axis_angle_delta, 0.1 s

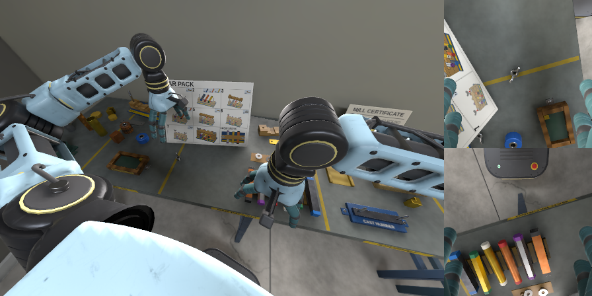R 285 10 231, 0 0 -100, 0 100 0, 112, tips 19 -66 131, 19 66 131, -19 66 131, -19 -66 131. L 380 381 237, 0 0 -100, -100 0 0, 112, tips 19 66 131, 19 -66 131, -19 -66 131, -19 66 131. Base. Head 29 50. Camera 121 39 579, 57 31 -76, 48 -88 0

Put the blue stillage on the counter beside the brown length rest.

right position: 0.0 -0.1 0.0; rotation: 0.87 -0.48 0.03 0.1
left position: 0.0 -0.1 0.0
base: 0.6 5.8 0.0
